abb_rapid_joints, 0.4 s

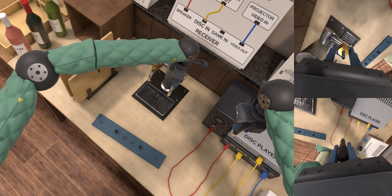R joints -35 106 63 106 111 -111 -156, 603 -536 392, 0 0 -100, 17 -99 0, 26. L joints 117 -11 -119 58 -49 78 146, 839 -308 198, 0 0 -100, -100 3 0, 38. Torso joints 572. Base. Camera 269 -274 1073, 45 7 -89, 27 -96 6
T_ROB_R: MoveAbsJ [-34.8,106.4,63.5,106.5,111.5,-111.4,-156.2], vmax, fine, tool0;
T_ROB_R: g_MoveTo 26.4;
T_ROB_L: MoveAbsJ [117.1,-11.4,-119.3,58.4,-48.7,78.0,146.3], vmax, fine, tool0;
T_ROB_L: g_MoveTo 38.5;
Set_torso [571.9];
Set_base [0.0,0.0,0.0];

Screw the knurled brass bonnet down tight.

T_ROB_R: g_MoveTo 0.4;
T_ROB_L: MoveAbsJ [117.1,-11.2,-119.2,58.8,-48.7,77.5,146.5], vmax, fine, tool0;
T_ROB_L: g_MoveTo 0.5;
